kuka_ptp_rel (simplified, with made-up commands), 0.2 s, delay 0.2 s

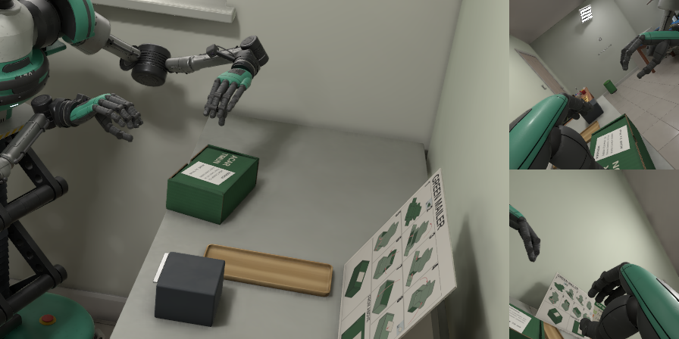R joints 50 24 -91 132 118 97 -105, 403 37 177, 91 6 -41, 41 2 91, 31, tips 15 24 124, 21 70 126, 4 70 126, -13 71 122, -28 72 110. L joints 42 47 -9 88 115 -87 -61, 507 232 173, 6 -53 -85, -13 84 -53, 96, tips 15 12 123, 21 -105 124, 4 -106 125, -12 -107 121, -28 -104 102. Torso joints 221. Base. Camera 1374 -1396 975, -37 81 -45, 88 47 11

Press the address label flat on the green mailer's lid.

END
